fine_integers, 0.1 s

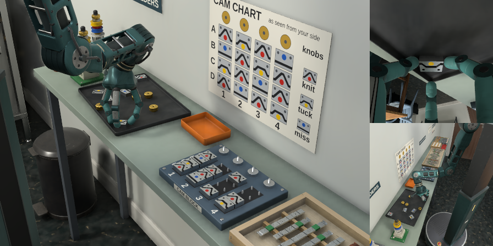R 182 241 25, -1 -34 -94, 86 -48 16, 47, tips 0 -31 152, 27 16 152, -27 16 152. Base. Camera 462 -976 729, -7 86 -50, 100 7 -1
18154,24085,2510,24678,14014,-2570,4658,0,-3145,15233,2740,1582,15207,-2744,1584,15249,0,0,0

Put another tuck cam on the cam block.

18168,24084,2410,24677,14012,-2566,3711,0,-2656,15233,2346,1386,15207,-2349,1287,15249,24,0,5
